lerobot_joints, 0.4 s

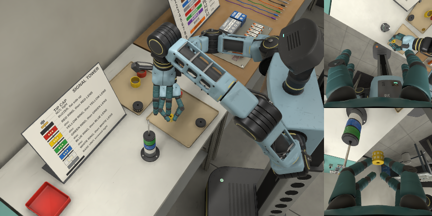R joints 66 33 -56 101 -82 82 52, 448 1 251, -11 63 -77, -99 -17 0, 20, tips 18 -18 131, 19 18 131, -19 12 129, -19 -12 130. L joints 151 6 -134 55 -26 106 -57, 469 99 515, 0 0 -100, 0 -100 0, 112, tips 19 66 131, 19 -66 131, -19 -66 131, -19 66 131. Torso joints 709. Base. Camera 421 740 1331, 5 -58 -81, -100 -9 0
{"right_j1.pos": 65.7, "right_j2.pos": 32.6, "right_j3.pos": -55.8, "right_j4.pos": 100.8, "right_j5.pos": -82.2, "right_j6.pos": 81.8, "right_j7.pos": 52.0, "right_grip.pos": 18, "right_thumb_x.pos": 18.3, "right_thumb_y.pos": -17.9, "right_thumb_z.pos": 131.0, "right_index_x.pos": 18.6, "right_index_y.pos": 18.5, "right_index_z.pos": 131.0, "right_middle_x.pos": -18.6, "right_middle_y.pos": 12.2, "right_middle_z.pos": 129.1, "right_ring_x.pos": -18.6, "right_ring_y.pos": -12.1, "right_ring_z.pos": 129.5, "left_j1.pos": 151.0, "left_j2.pos": 6.2, "left_j3.pos": -133.8, "left_j4.pos": 55.0, "left_j5.pos": -25.7, "left_j6.pos": 106.2, "left_j7.pos": -56.8, "left_grip.pos": 100, "left_thumb_x.pos": 18.6, "left_thumb_y.pos": 66.1, "left_thumb_z.pos": 131.0, "left_index_x.pos": 18.6, "left_index_y.pos": -66.1, "left_index_z.pos": 131.0, "left_middle_x.pos": -18.6, "left_middle_y.pos": -66.1, "left_middle_z.pos": 131.0, "left_ring_x.pos": -18.6, "left_ring_y.pos": 66.1, "left_ring_z.pos": 131.0, "t1.pos": 708.9, "forward.pos": 0.0, "left.pos": 0.0, "turn_left.pos": 0.0}

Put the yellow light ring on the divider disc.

{"right_j1.pos": 77.0, "right_j2.pos": 21.2, "right_j3.pos": -56.5, "right_j4.pos": 83.3, "right_j5.pos": -86.1, "right_j6.pos": 81.9, "right_j7.pos": 59.3, "right_grip.pos": 5, "right_thumb_x.pos": 18.3, "right_thumb_y.pos": -13.6, "right_thumb_z.pos": 129.9, "right_index_x.pos": 18.6, "right_index_y.pos": 11.7, "right_index_z.pos": 128.9, "right_middle_x.pos": -18.6, "right_middle_y.pos": 12.5, "right_middle_z.pos": 129.3, "right_ring_x.pos": -18.6, "right_ring_y.pos": -12.1, "right_ring_z.pos": 129.6, "left_j1.pos": 151.0, "left_j2.pos": 6.2, "left_j3.pos": -133.8, "left_j4.pos": 55.0, "left_j5.pos": -25.7, "left_j6.pos": 106.2, "left_j7.pos": -56.8, "left_grip.pos": 100, "left_thumb_x.pos": 18.6, "left_thumb_y.pos": 66.1, "left_thumb_z.pos": 131.0, "left_index_x.pos": 18.6, "left_index_y.pos": -66.1, "left_index_z.pos": 131.0, "left_middle_x.pos": -18.6, "left_middle_y.pos": -66.1, "left_middle_z.pos": 131.0, "left_ring_x.pos": -18.6, "left_ring_y.pos": 66.1, "left_ring_z.pos": 131.0, "t1.pos": 708.9, "forward.pos": 0.0, "left.pos": 0.0, "turn_left.pos": 0.0}
